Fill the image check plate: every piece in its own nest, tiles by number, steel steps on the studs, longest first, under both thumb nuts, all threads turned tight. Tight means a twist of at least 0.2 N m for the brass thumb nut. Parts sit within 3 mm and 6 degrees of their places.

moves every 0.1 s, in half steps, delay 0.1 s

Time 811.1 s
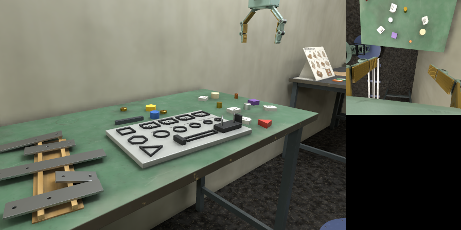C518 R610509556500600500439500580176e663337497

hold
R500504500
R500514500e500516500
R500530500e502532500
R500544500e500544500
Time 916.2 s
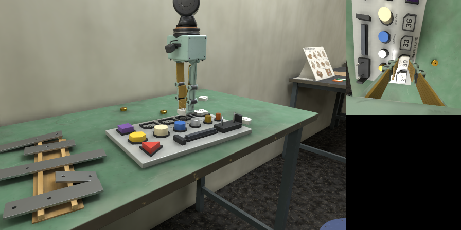C518 R514561456500600500444500583037e601396446

R500504500
hold
hold
hold
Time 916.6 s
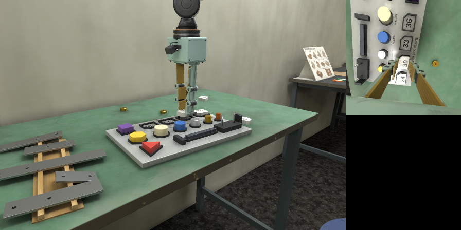C518 R514562455500600500444500583037e600396446

R500500502
R500502502
R500506502
R500510500
R502512500
R502512500
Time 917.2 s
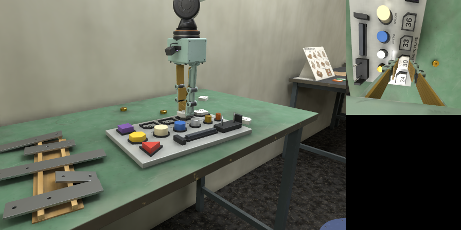C518 R514563456500600500444500583037e599397447

R500508500
R500506500
R500504500
hold
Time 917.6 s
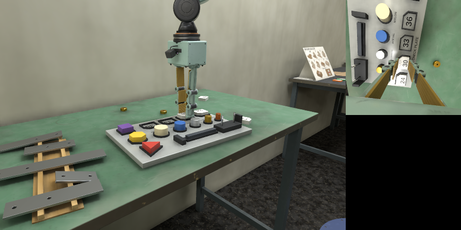C518 R514565456500600500444500583037e599398447

hold
R500500500500500500533
hold
hold
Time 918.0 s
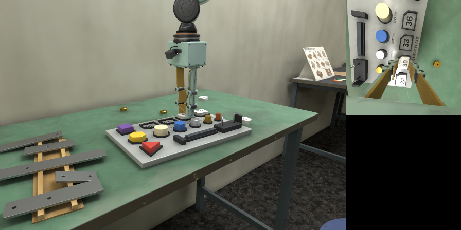C518 R514565456500600500444500583040e599398447

hold
hold
hold
hold
R500492500
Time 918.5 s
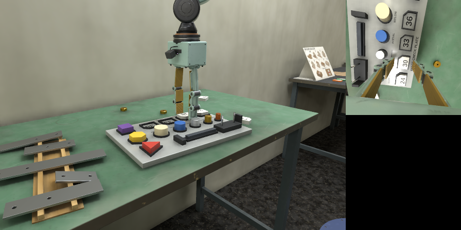C518 R514565456500600500444500583070e599398447

R504482499
R516466501500496500500
R535456502500492500500
R564460502500488500500
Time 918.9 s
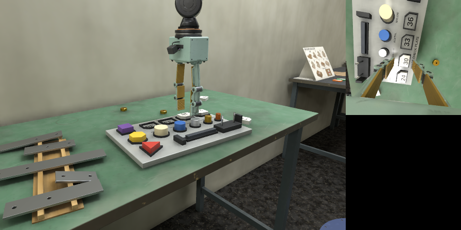C518 R517560456500600500443500582070e601395447

R588474502500484500500
R606488502500480498500
R618492502499476496500
R622496501499476496500
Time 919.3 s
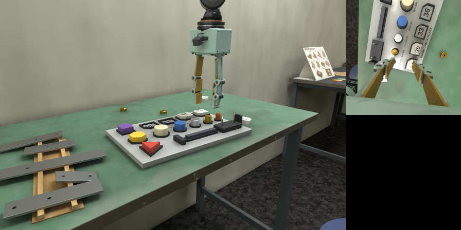C518 R536555456498600500433499574070e613383447

R622498501499476496500
R612500501499478496500
R596504502499482494500
R565514502501488494500
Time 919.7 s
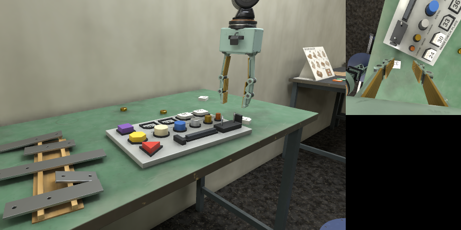C518 R561555457497600500421498561070e627373447

R539526501501492494500
R518532501
R508528500
R502518500500500498500
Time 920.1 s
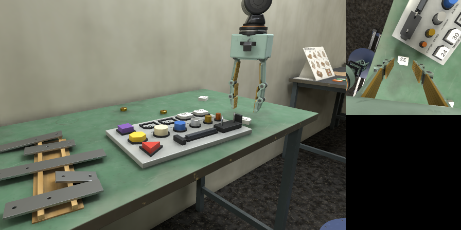C518 R569560457499600500418499557070e628372448

R502510500
hold
R500502500
hold
hold
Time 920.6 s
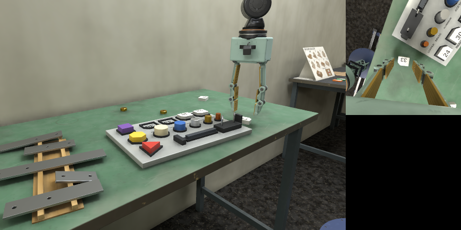C518 R569562457500600500418500557070e626374448

hold
R500504500500500500492
R500510502
R500520502
R500528502
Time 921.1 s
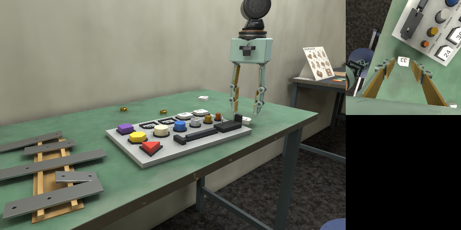C518 R569563457500600500418500557063e625375449

R500528500
R500520500
R500512500
hold
